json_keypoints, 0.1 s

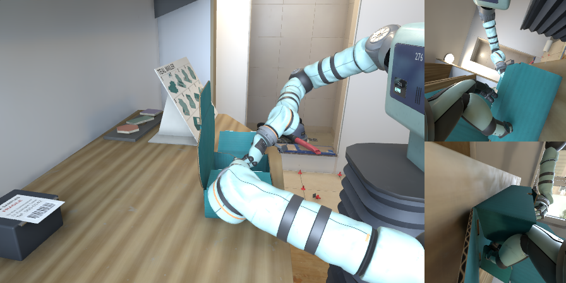R 476 -65 24, 78 -6 -62, 4 100 -4, 0, tips 13 30 103, 17 40 104, 4 40 103. L 477 138 78, 30 -58 -76, 21 81 -54, 52, tips 12 -7 104, 17 -73 105, 3 -72 105. Base. Camera 446 764 416, 11 -93 -35, -99 -12 0
{"right": {"points": [382.6, -57.9, 98.7, 475.7, -75.2, 24.4, 476.6, -55.2, 23.6], "thumb": [13.0, 29.9, 103.4], "index": [17.1, 39.7, 104.4], "middle": [4.0, 39.7, 103.0]}, "left": {"points": [440.9, 208.3, 168.3, 484.5, 167.9, 57.9, 468.9, 109.0, 97.1], "thumb": [12.4, -7.2, 104.3], "index": [17.4, -72.8, 105.1], "middle": [3.4, -71.7, 104.9]}, "base": [0.0, 0.0, 0.000]}

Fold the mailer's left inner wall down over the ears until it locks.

{"right": {"points": [381.3, -58.6, 94.4, 475.7, -75.8, 21.6, 476.6, -55.6, 20.8], "thumb": [15.4, 55.1, 91.4], "index": [15.4, 21.1, 93.7], "middle": [4.3, 34.8, 100.6]}, "left": {"points": [434.4, 191.2, 170.3, 483.7, 164.0, 58.2, 469.5, 100.7, 90.9], "thumb": [13.0, -7.7, 104.6], "index": [17.6, -72.8, 105.1], "middle": [3.4, -71.9, 104.9]}, "base": [0.0, 0.1, 0.000]}
